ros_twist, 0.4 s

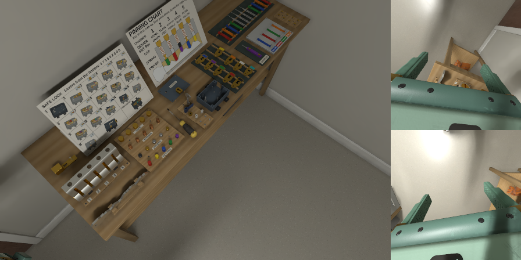R 452 -134 1053, 0 0 -100, 0 100 0, 110. L 547 359 1082, 0 0 -100, 1 100 0, 110. Base. Camera 763 -28 1950, 42 16 -89, 42 -91 4

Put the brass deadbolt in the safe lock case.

right_twist: {linear: {x: 0.001, y: 0.000, z: -0.001}, angular: {x: 0.00, y: 0.00, z: 0.00}}
right_gripper: {position: 0.110}
left_twist: {linear: {x: -0.003, y: 0.007, z: 0.006}, angular: {x: 0.03, y: 0.01, z: 0.15}}
left_gripper: {position: 0.110}
cmd_vel: {linear: {x: 0.000, y: 0.000}, angular: {z: 0.000}}
